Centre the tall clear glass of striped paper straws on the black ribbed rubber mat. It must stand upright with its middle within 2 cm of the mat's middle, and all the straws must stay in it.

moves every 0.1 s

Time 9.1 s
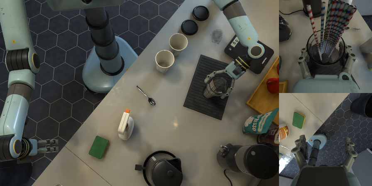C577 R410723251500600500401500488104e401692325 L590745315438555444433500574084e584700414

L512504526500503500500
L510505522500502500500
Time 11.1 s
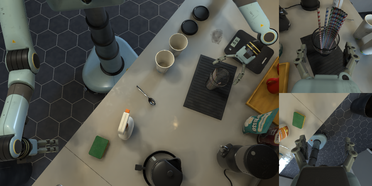C577 R410723251500600500401500488104e401692325 L603744332436555446435500576104e588692420

L521477519
L518478516
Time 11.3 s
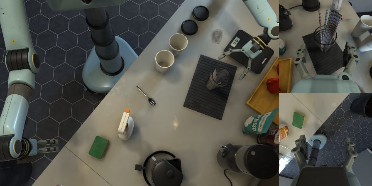C577 R410723251500600500401500488104e401692325 L608739336436555446435500576104e591687422

L514481512
L510486509
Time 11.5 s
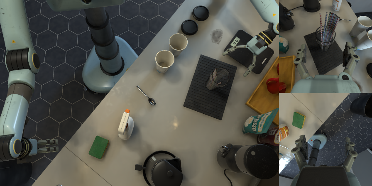C577 R410723251500600500401500488104e401692325 L611736338436555446436500576104e592682423

L507490507
L503494504
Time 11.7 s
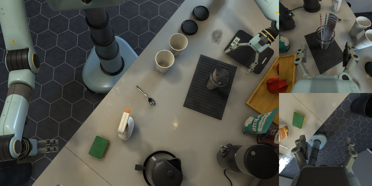C577 R410723251500600500401500488104e401692325 L612734339436555446436500576104e593680423

hold
hold
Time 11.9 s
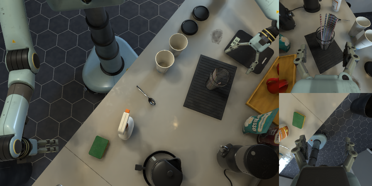C577 R410723251500600500401500488104e401692325 L612734339436555446436500577104e593679423

L500500500
hold
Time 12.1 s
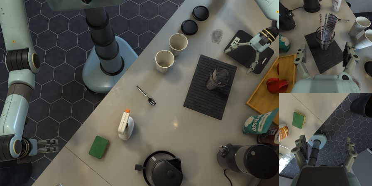C577 R410723251500600500401500488104e401692325 L612734339436555446436500577104e593680423

hold
hold
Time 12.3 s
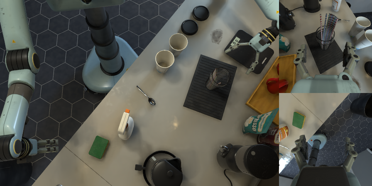C577 R410723251500600500401500488104e401692325 L612734339436555446436500577104e593680423

hold
hold
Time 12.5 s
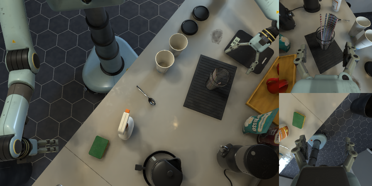C577 R410723251500600500401500488104e401692325 L612734339436555446436500577104e593680423

hold
hold
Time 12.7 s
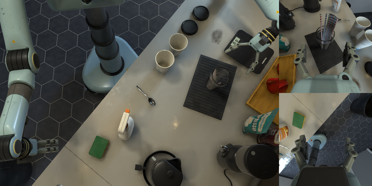C577 R410723251500600500401500488104e401692325 L612734339436555446436500577104e593680423

hold
hold
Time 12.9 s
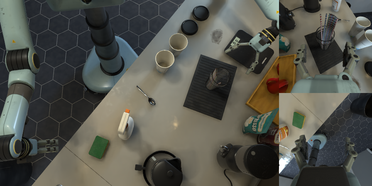C577 R410723251500600500401500488104e401692325 L612734339436555446436500577104e593680423

done
